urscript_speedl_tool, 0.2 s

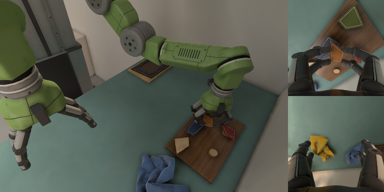R -190 321 191, 0 100 0, 75 0 66, 126, tips 18 -74 147, 18 74 147, -18 74 147, -18 -74 147. L 236 494 360, 0 100 -1, 100 0 -3, 25, tips 19 21 130, 18 -20 130, -18 -20 130, -18 22 131. Base. Camera 546, 0 71 70, 100 0 0

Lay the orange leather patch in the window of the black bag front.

speedl(in_tool([0.000, 0.000, 0.000, 0.00, 0.00, 0.00]), a=5) # right
rq_move(0) # right
set_thumb([0.000, 0.000, 0.000]) # right
set_index([0.000, 0.000, 0.000]) # right
set_middle([0.000, 0.000, 0.000]) # right
set_ring([0.000, 0.000, 0.000]) # right
speedl(in_tool([0.217, 0.015, -0.001, 0.00, 0.01, -0.46]), a=5) # left
rq_move(235) # left
set_thumb([0.000, 0.000, 0.000]) # left
set_index([0.000, 0.000, 0.000]) # left
set_middle([0.000, 0.000, 0.000]) # left
set_ring([0.000, 0.000, 0.000]) # left
set_base([0.000, 0.000, 0.00])
